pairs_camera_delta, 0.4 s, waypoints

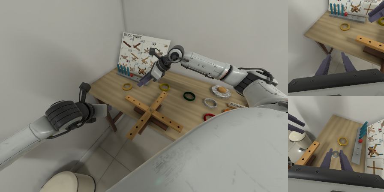R -20 -83 594, -61 38 69, 30 -70 65, 30. L -210 64 509, -2 6 100, 100 -2 2, 46. Base. Head -32 47. Camera 489, 0 -68 -73

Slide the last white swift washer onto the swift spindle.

R: position x=+41 y=+96 z=-106 rotation rx=-0.6 ry=-16.2 rz=-17.6 grip=-4 | L: position x=+0 y=+0 z=+0 rotation rx=+0.0 ry=-0.1 rz=+0.0 | base forward=+0 left=+0 turn_left=+0.0 | head pan=+0.1 tilt=+0.0
